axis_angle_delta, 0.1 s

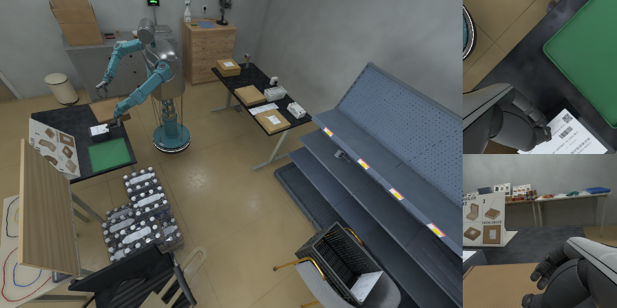R 548 -92 893, 8 74 -67, 99 -11 0, 20, tips 15 25 125, 21 61 126, 4 59 126. L 590 252 830, 95 1 -31, 31 0 95, 0, tips 15 -43 124, 21 -52 125, 4 -52 125. Base. Camera 428 1678 2104, -42 -46 -78, -85 50 16

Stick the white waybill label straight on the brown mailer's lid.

right position: 0.5 0.1 -0.1; rotation: -0.59 0.09 0.80 0.7; gripper: 0.9; thumb: 0.0 0.6 0.0; index: 0.0 -0.6 0.0; middle: 0.0 -0.6 0.0
left position: 0.3 0.0 2.2; rotation: -0.82 0.56 -0.11 0.1; thumb: 0.5 -3.7 -2.2; index: -0.2 2.3 -1.3; middle: 0.1 1.4 -0.8
